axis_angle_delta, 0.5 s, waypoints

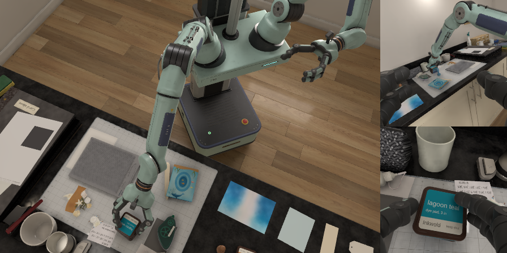R 716 -742 968, 45 -54 -71, -69 -72 11, 63, tips 0 -49 177, 15 25 179, -15 48 178. L 420 39 1228, 17 -98 -7, -97 -16 -16, 100, tips 0 62 177, 15 -60 178, -15 -60 178. Camera 962 -616 2149, -42 18 -89, 34 94 3

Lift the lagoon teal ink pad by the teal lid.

right position: 0.0 0.0 -0.1; rotation: 0.95 0.02 0.30 0.2; gripper: 5.9; thumb: 0.0 0.1 -0.1; index: 0.0 -1.0 0.0; middle: 0.0 0.0 0.0
left position: 0.0 0.0 0.0; gripper: 10.1; thumb: 0.0 0.0 0.0; index: 0.0 0.0 0.0; middle: 0.0 0.0 0.0
